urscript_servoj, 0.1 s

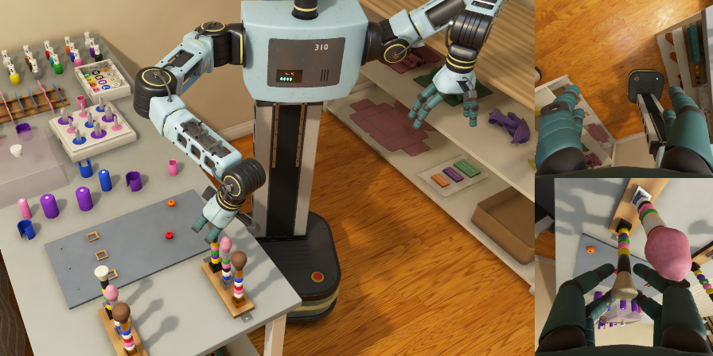R joints 95 35 -103 79 90 -105 77, 500 -265 151, -24 -35 -91, 83 -56 0, 24, tips 19 -20 131, 19 20 131, -19 12 129, -19 -12 129. L joints -9 130 30 112 -47 90 -54, 385 277 361, 0 0 -100, 0 -100 0, 112, tips 19 66 131, 19 -66 131, -19 -66 131, -19 66 131. Torso joints 695. Base. Camera 1333 -246 1076, -73 10 -68, 10 99 4
servoj([1.6570, 0.6174, -1.7994, 1.3763, 1.5764, -1.8285, 1.3368]) # right
rq_move(201) # right
set_thumb([0.019, -0.020, 0.131]) # right
set_index([0.019, 0.020, 0.131]) # right
set_middle([-0.019, 0.012, 0.129]) # right
set_ring([-0.019, -0.012, 0.129]) # right
servoj([-0.1528, 2.2686, 0.5243, 1.9487, -0.8213, 1.5650, -0.9488]) # left
rq_move(0) # left
set_thumb([0.019, 0.066, 0.131]) # left
set_index([0.019, -0.066, 0.131]) # left
set_middle([-0.019, -0.066, 0.131]) # left
set_ring([-0.019, 0.066, 0.131]) # left
set_torso([0.695])
set_base([0.000, 0.000, 0.0000])

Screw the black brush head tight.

rq_move(188) # right
set_thumb([0.019, -0.022, 0.131]) # right
set_index([0.019, 0.024, 0.131]) # right
set_middle([-0.019, 0.022, 0.131]) # right
set_ring([-0.019, -0.021, 0.130]) # right
set_base([0.000, 0.000, 0.0004])
